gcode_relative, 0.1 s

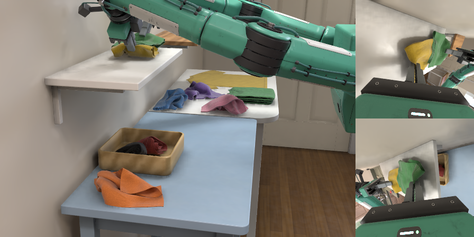R 765 81 1165, 11 71 -70, -1 -70 -71, 4. L 740 284 1160, 2 -69 -72, -9 -72 69, 4. Base. Camera 376 1408 1328, 19 -93 -31, -98 -21 1

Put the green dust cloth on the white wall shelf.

T1 G91 G1 X-2.1 Y0.4 Z-2.7 A0.2 B0.2 C0.2 S0.0
T2 G91 G1 X-3.3 Y-0.3 Z-3.6 A0.0 B0.0 C0.0 S5.5
